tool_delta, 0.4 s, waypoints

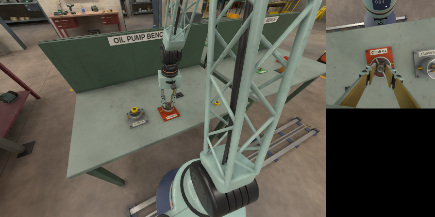R 35 554 527, 0 100 0, -99 0 -13, 38. Base. Camera 636, 0 76 66, 100 0 0

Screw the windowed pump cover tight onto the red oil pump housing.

R500500500500500501480
